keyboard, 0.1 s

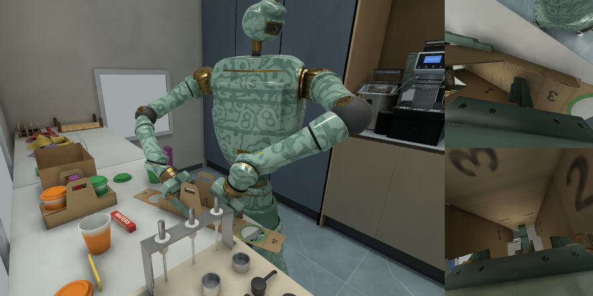R -84 425 659, 71 58 -41, 51 -1 86, 93. L -17 438 622, -41 88 24, 76 47 -44, 0. Base. Camera 456, 0 32 95, 100 -1 0

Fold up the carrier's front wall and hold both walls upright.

R> x5 L> d10 r11 s6 k2 l2 z15
